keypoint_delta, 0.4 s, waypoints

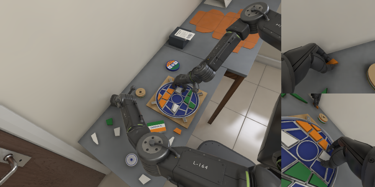R 142 731 499, 0 100 0, -87 0 49, 21, tips 13 16 105, 13 62 105, 5 37 62, -8 34 55, -18 33 49. L -181 745 450, 12 94 32, 93 0 -36, 5, tips 13 -25 104, 13 -49 105, 5 -37 62, -8 -34 55, -18 -33 49. Base. Camera 757, -8 83 55, 100 9 0

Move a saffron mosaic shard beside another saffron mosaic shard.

R506474509512500494490500504t500491500i500510500m500500500r500500500l500500500 L507470488493500503501500498t500498500i500502499m500500500r499500500l500500500 B500500500
